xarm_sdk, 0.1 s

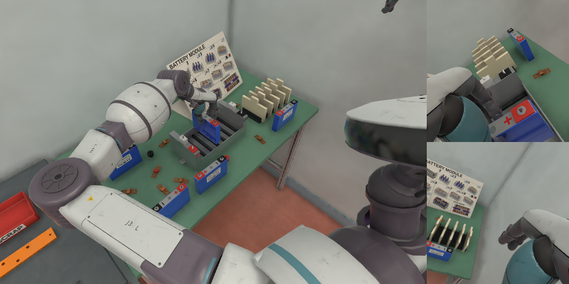R 477 -545 546, 0 0 -100, 100 0 0, 119, tips 21 -13 152, 30 130 154, 6 130 155. L 763 3 162, 1 1 -100, -25 97 0, 20, tips 21 -37 153, 30 -78 155, 6 -78 155. Base. Camera 101 331 850, 58 -32 -75, -50 -87 -2
right.set_servo_cartesian([476.7, -544.9, 546.0, 179.9, 0.0, 90.0])
right.set_gripper_position(850)
right.move_thumb(21.3, -13.5, 151.9)
right.move_index(29.9, 129.6, 153.6)
right.move_middle(5.7, 130.2, 154.5)
left.set_servo_cartesian([762.7, 2.7, 162.4, 179.8, 0.7, -165.5])
left.set_gripper_position(146)
left.move_thumb(21.3, -37.3, 153.1)
left.move_index(29.8, -77.8, 154.7)
left.move_middle(5.6, -78.5, 155.0)
base.move(0.0, 0.0, 0.0)

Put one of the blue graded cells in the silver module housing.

right.set_servo_cartesian([476.3, -544.7, 546.3, 179.9, 0.0, 90.0])
right.move_thumb(21.3, -13.4, 152.0)
left.set_servo_cartesian([762.0, 3.2, 162.4, 180.0, 0.9, -165.2])
left.set_gripper_position(41)
left.move_thumb(23.0, -65.4, 143.1)
left.move_index(29.2, -58.2, 147.8)
left.move_middle(6.2, -67.1, 150.4)
base.move(-0.1, 0.1, 0.0)
